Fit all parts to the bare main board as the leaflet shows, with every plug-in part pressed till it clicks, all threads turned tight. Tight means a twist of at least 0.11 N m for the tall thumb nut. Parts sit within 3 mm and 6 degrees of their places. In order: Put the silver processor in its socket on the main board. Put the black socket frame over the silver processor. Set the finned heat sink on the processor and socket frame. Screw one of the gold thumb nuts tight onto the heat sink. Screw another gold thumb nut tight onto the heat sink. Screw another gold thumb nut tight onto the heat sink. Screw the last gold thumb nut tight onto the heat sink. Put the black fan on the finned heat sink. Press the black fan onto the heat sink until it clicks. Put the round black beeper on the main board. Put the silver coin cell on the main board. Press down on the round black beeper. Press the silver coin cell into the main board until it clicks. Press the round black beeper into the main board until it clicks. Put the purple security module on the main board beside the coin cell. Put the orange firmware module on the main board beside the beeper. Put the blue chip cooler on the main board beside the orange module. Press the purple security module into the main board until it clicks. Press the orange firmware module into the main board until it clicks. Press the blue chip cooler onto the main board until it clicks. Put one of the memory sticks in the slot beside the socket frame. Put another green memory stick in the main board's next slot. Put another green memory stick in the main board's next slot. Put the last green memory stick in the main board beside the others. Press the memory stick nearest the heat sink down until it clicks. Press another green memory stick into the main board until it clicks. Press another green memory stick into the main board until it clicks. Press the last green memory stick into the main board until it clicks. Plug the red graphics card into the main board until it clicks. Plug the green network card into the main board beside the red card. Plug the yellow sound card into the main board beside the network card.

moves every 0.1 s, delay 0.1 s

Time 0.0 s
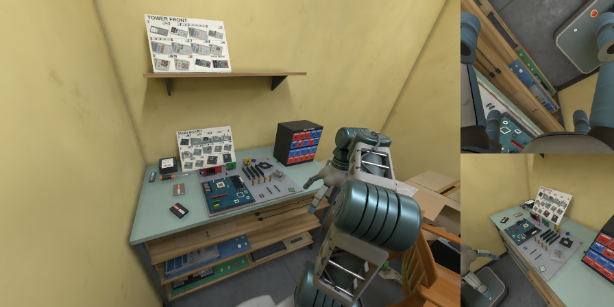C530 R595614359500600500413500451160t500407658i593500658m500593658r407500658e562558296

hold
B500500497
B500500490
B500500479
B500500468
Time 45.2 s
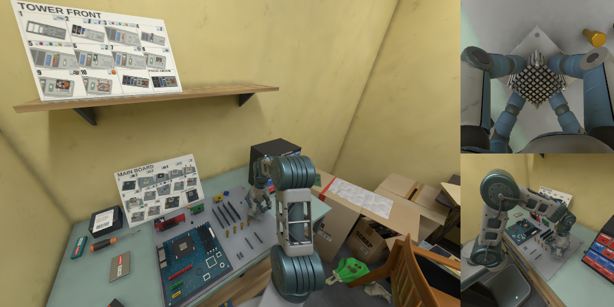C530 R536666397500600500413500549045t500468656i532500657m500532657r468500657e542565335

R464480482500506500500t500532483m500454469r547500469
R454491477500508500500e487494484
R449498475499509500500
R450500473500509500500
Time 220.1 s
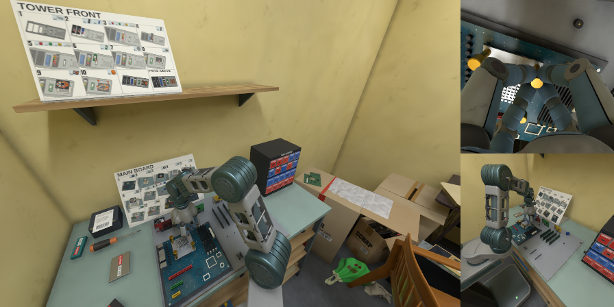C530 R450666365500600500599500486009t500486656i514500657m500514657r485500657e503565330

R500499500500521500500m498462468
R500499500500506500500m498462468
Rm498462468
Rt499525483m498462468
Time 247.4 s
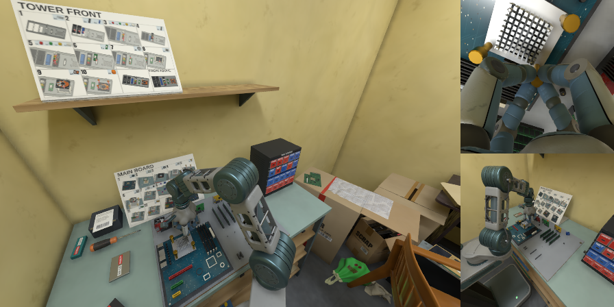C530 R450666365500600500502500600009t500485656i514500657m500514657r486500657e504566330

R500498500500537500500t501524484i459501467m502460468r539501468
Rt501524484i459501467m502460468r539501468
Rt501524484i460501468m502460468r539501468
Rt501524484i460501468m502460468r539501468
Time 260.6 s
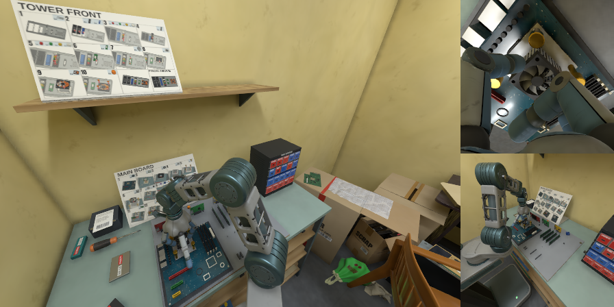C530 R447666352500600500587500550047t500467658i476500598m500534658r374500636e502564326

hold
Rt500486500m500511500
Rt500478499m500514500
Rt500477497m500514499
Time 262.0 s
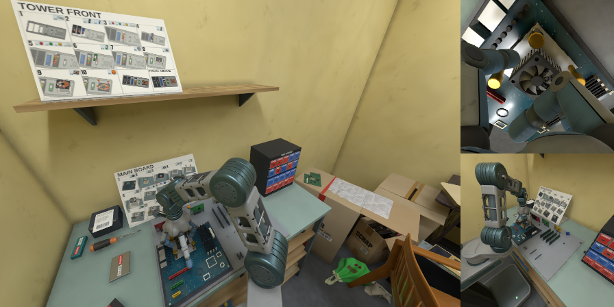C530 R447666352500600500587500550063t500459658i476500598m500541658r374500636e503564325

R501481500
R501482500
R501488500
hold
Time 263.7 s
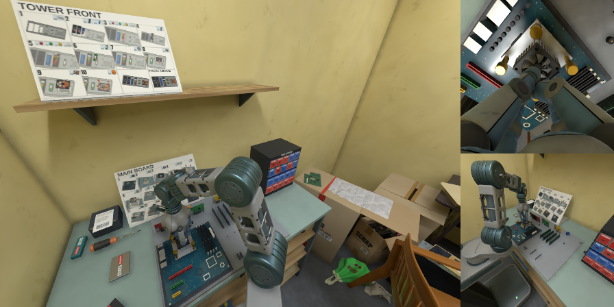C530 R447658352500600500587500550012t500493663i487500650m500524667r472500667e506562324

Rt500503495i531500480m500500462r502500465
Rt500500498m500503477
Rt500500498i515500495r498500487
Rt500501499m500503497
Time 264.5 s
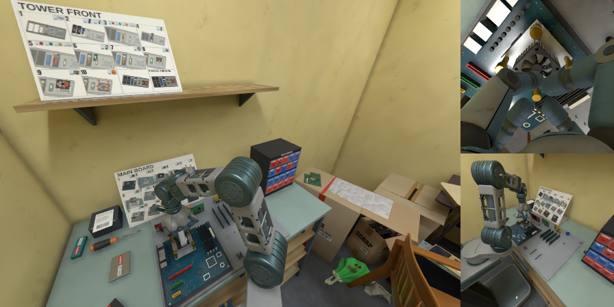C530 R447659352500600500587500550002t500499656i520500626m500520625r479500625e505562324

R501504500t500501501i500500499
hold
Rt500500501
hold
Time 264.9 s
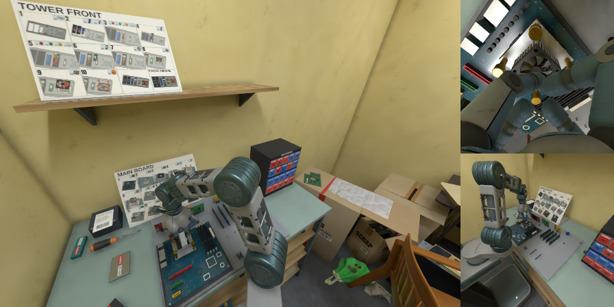C530 R447660352500600500587500550001t500500657i520500625m500520624r479500624e505562324

R499502500
R499505500
R499507500
R500507500
R500505500
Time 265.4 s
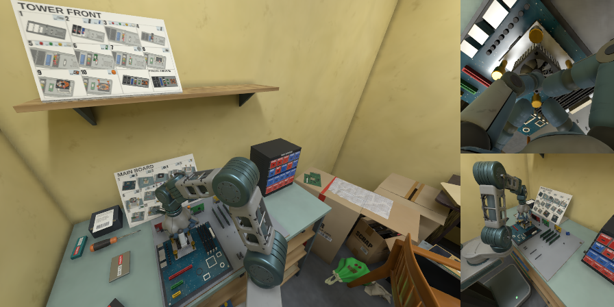C530 R447662352500600500587500550001t500500657i520500625m500520624r479500624e504563325

R500504500
R499504499
R499506499
R500509499t500498501
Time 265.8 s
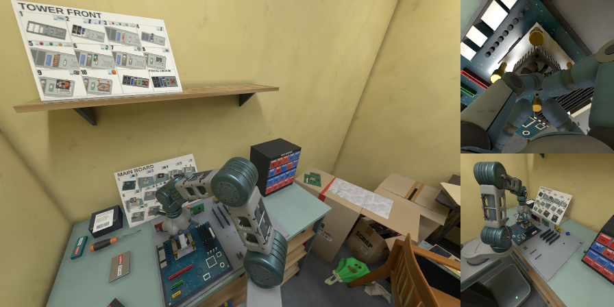C530 R446664352500600500587500550000t500503656i520500625m500520624r479500624e503563325

R501512500t500496502
R502514501t500494503
R503515501
R504515502
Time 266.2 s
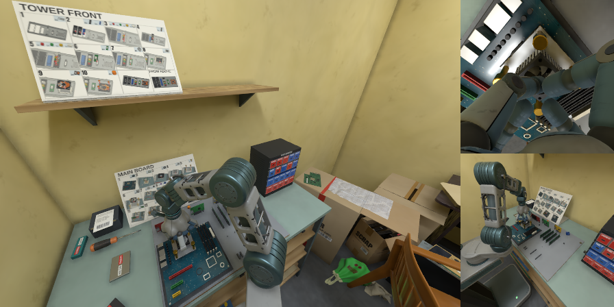C530 R445665352499600500587500550000t500507653i520500625m500520624r479500624e502564326

Rt500490507
R505512503t500488508
R506507503t500486509
R506503503
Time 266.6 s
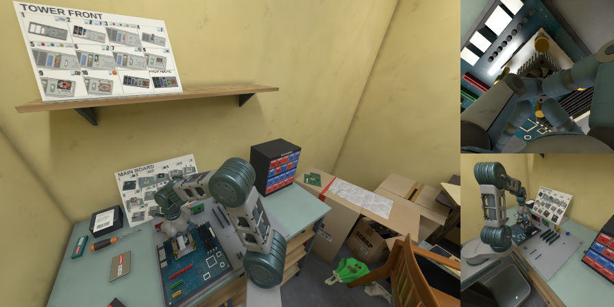C530 R445665352500600501587500550000t500507653i520500625m500520624r479500624e502563326

R504500502t500485508
R502498501t500485508
R500495500t500486506
R499491501
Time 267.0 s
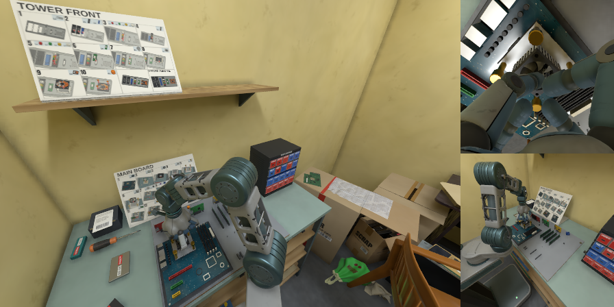C530 R447663352500600500587500549002t500499658i520500625m500520624r479500624e503563325

R499486503t500496501
R501486513t500508497
R502491530t500511495
R503496539
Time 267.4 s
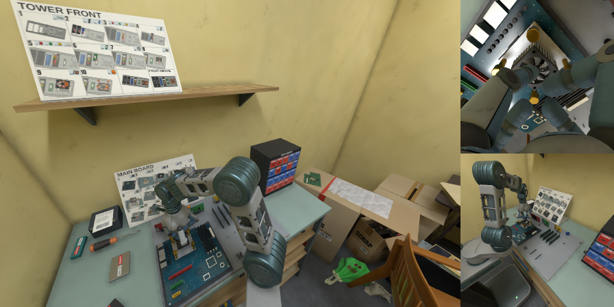C530 R447658356500600500587500550008t500493661i520500625m500520624r479500624e504563327

R503498535
R502499523
R501499510t500501500
hold
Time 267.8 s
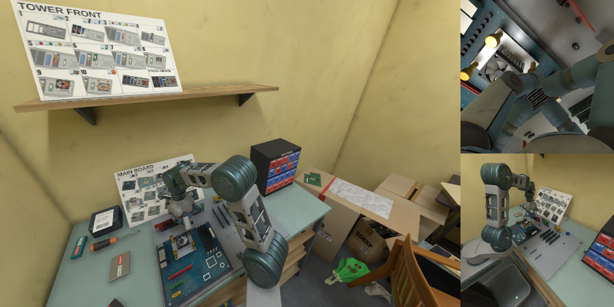C530 R448657369500600500587500550002t500499658i520500625m500520624r479500624e502565331

hold
hold
Rt500495502i502500504m500502504r498500504
Rt500473509i516500521m500516521r485500521
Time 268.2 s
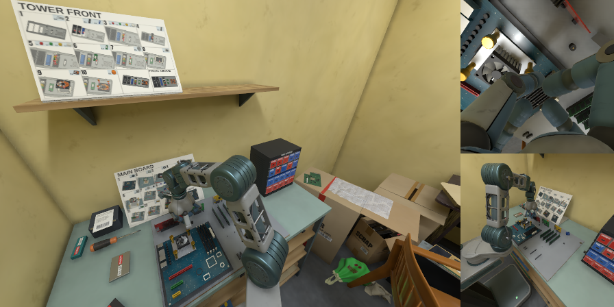C530 R448657369500600500587500550001t500500658i520500625m500520624r479500624e502564331

Rt500446510i543500534m500543534r457500534
Rt500420500i561500530m500561530r440500530
Rt500437494i555500516m500555516r445500516
Rt500457489i536500502r465500502
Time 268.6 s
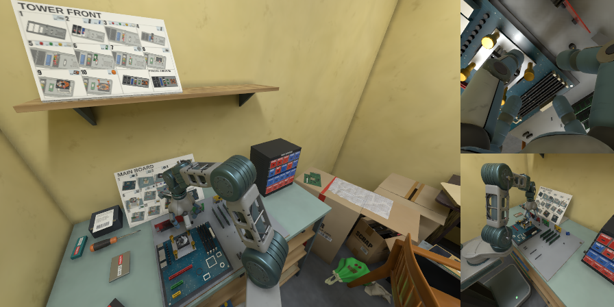C530 R448657369500600500587500550085t500450668i554500656m500554656r446500656e502564331

Ri520500497m500520497r479500497
hold
Rt500497499
Rt500512500i496500500m500494500r506500500
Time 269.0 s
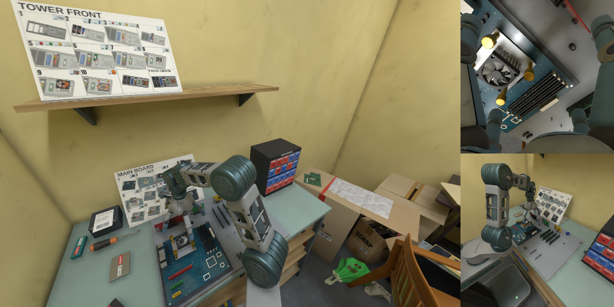C530 R448657369500600500587500550160t500407658i592500658m500592658r407500658e502564331

Rt500532506i474500507m500474507r526500507
Rt500547506i474500507r526500507
Rt500545500i474500505m500474505r526500505
Rt500542495i473500502m500474502r526500502
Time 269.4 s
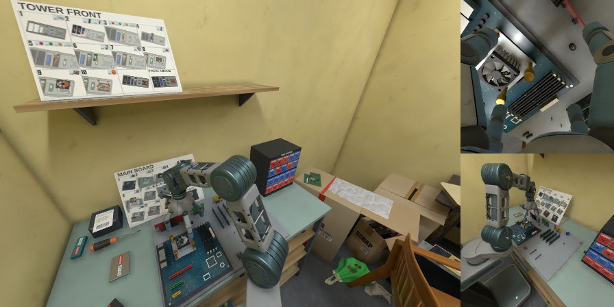C530 R448657369500600500587500550109t500443664i572500664m500571664r428500663e502564331

Rt500527494i473500500m500473500r526500500
Ri474500498m500474498r526500498
Ri474500496m500474496r526500496
Ri480500495m500480495r522500495
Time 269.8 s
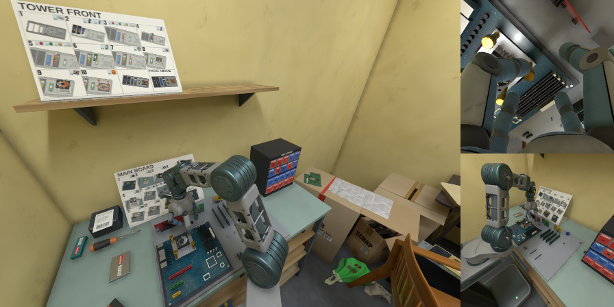C530 R448657369500600500587500550050t500476658i546500664m500545664r454500664e502564331

Ri484500495m500485495r517500495
Ri490500496m500491496r510500496
hold
hold
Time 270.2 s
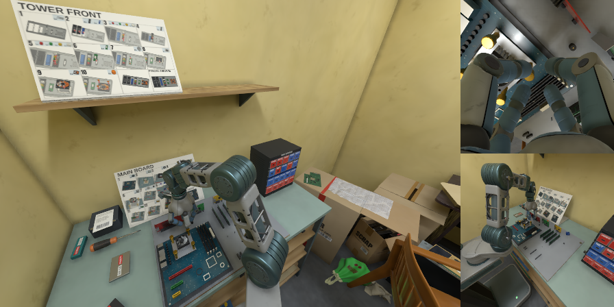C530 R448657369500600500587500550027t500478658i524500659m500524658r477500658e502564331

R501505508500495500500t500501500i498500499m500498499r502500499e500506506
R501510517500490500500r501500500
R502516527500484500500
R502519532500481500500
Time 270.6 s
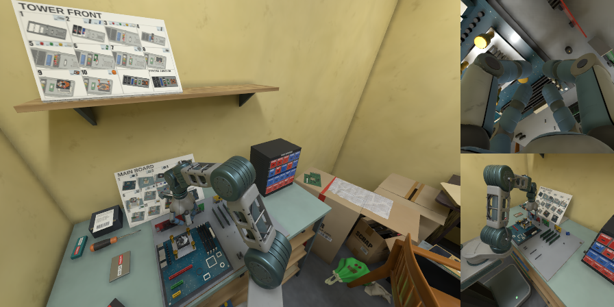C530 R448660374500600500581500558025t500478658i522500658m500522657r478500657e500568335

R502520530500482501500
R502518524500486501500
R502516514501492500500
R500513505501497500500
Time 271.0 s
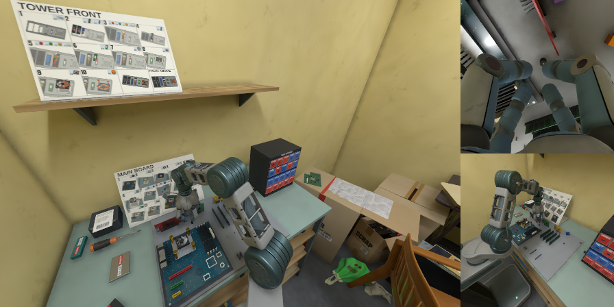C530 R449668385500600499566500575024t500479658i522500658m500522657r478500658e497573342

R500508500
hold
hold
hold
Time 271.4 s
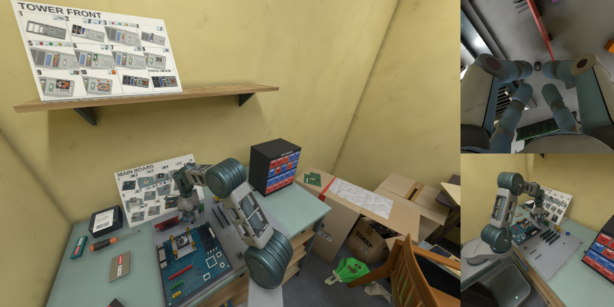C530 R449671386500600500565500576024t500479658i522500658m500522657r478500658e497573342

R500509500
R500519501
R500522501
R499518501500499501500
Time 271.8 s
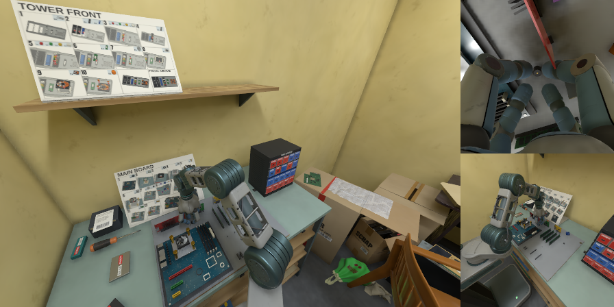C530 R449677386500600500565500576024t500479658i522500658m500522657r478500658e495575344

R500510500
R501503500500500500500
hold
hold
Rt500505500i495500500m500495500r505500500
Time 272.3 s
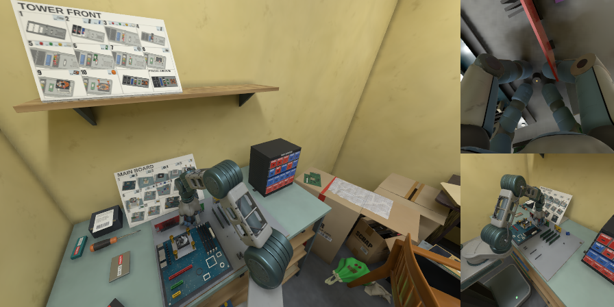C530 R449679386500600500564500577024t500479658i522500658m500522657r478500658e495576344

hold
Rt500505500i495500500r506500500
Rt500505500i495500500m500495500r506500500
Rt500505500i495500500m500495500r506500500
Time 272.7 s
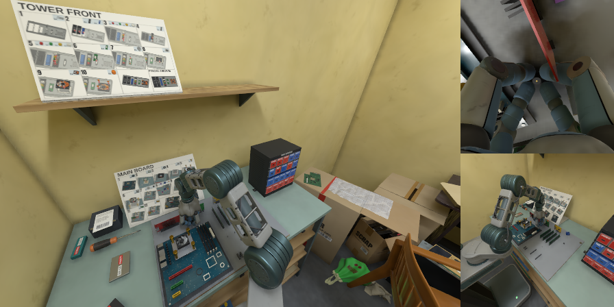C530 R449679386500600500564500577014t500484658i516500658m500517657r484500658e495576344

Rt500505500i495500500m500495500r506500500
Ri495500500m500497500r506500500
Rt500505497i493500496m500493496r508500495
Rt500512492i482500489m500482489r519500488
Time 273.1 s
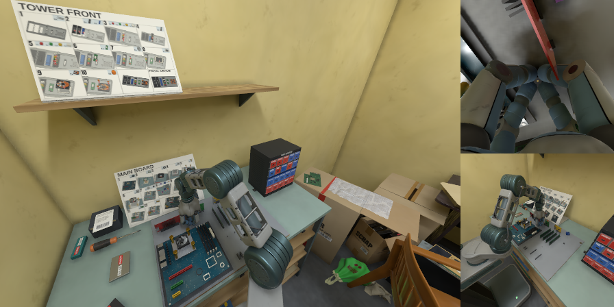C530 R449679386500600500564500577009t500487659i514500659m500515658r486500659e495576345

Rt500518488i473500481m500472481r528500480
Rt500519488i472500480m500472481r529500480
Rt500518489
R500499500
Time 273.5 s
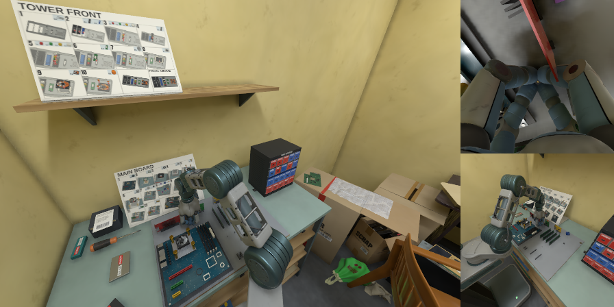C530 R449679386500600500564500577005t500489656i512500657m500513657r488500657e495576344

R500495500i473500481
R500488500
R500479499
R502472497
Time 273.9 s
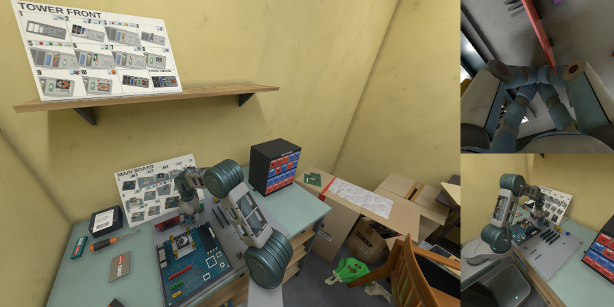C530 R449675386500600500564500577005t500489656i512500657m500513657r488500657e496574343

R510470488
R519473478
R528485467
R534497459
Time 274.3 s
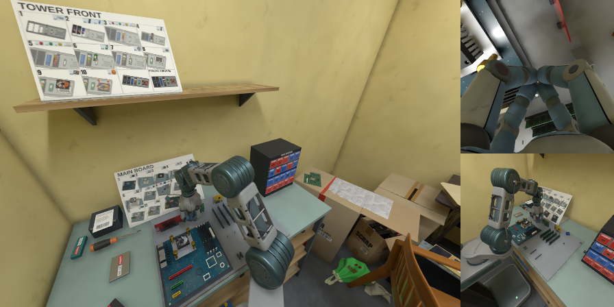C530 R456664377500600501564500577005t500489656i512500657m500513657r488500657e505567335

R537504456
R537505455
R537506455
R537506455
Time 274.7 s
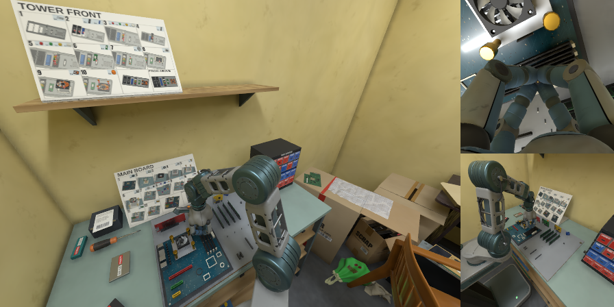C530 R472666358499600501564500577005t500489656i512500657m500513657r488500657e520560322

R537506455
R537506456
R534506460
R529506465e529500479
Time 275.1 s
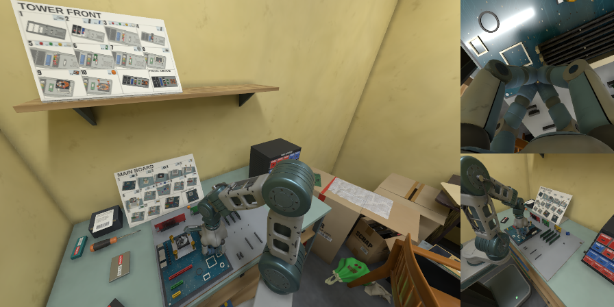C530 R487669340499600501564500577005t500489656i512500657m500513657r488500657e536558312

R519509477e514502486
R508513490e499503494
R502509497e492502497
Re494503497
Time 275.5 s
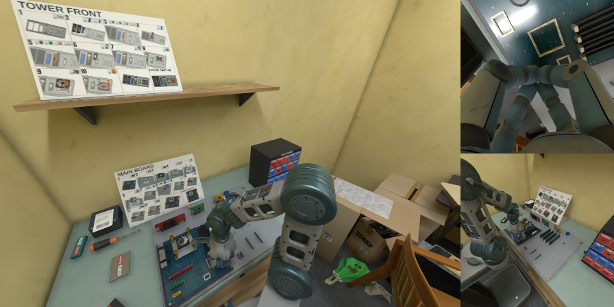C530 R492673333500600500564500576005t500489656i512500657m500513657r488500657e538559308

R498502500
hold
hold
R499502499
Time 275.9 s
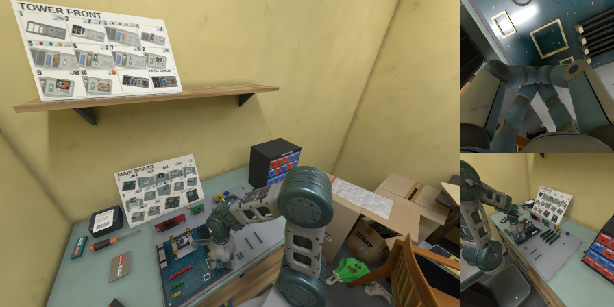C530 R492673333500600500564500577005t500489656i512500657m500513657r488500657e538559308

R497504500500501500500
R498505500
R499504500
Rt500517490m500472481
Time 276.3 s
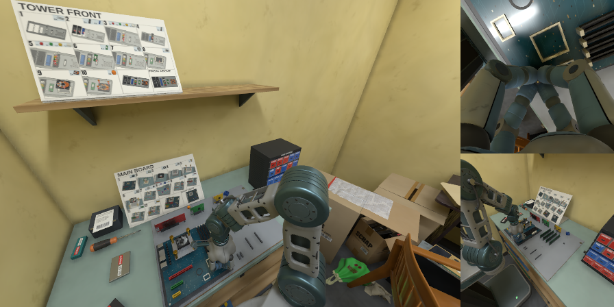C530 R492675333500600500565500576005t500489656i512500657m500513657r488500657e537559309

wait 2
Rt500509495i485500491m500485491r515500491
Rt500501500i499500500m500501500r501500500
Rt500498500i502500500m500502500r498500500
Rt500496500i504500500m500504500r496500500
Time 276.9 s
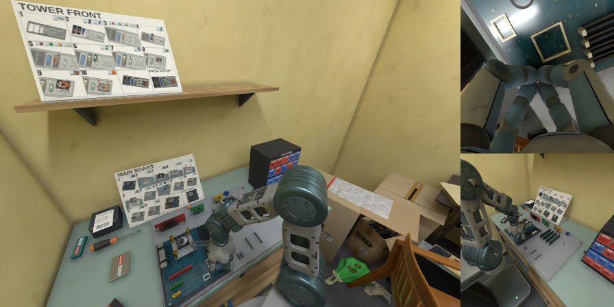C530 R492675333500600500565500576008t500488657i513500657m500514657r487500658e537559309

Rt500496499i504500499m500504499r496500499
hold
Rm500501500
Rt500499500i501500500r498500500
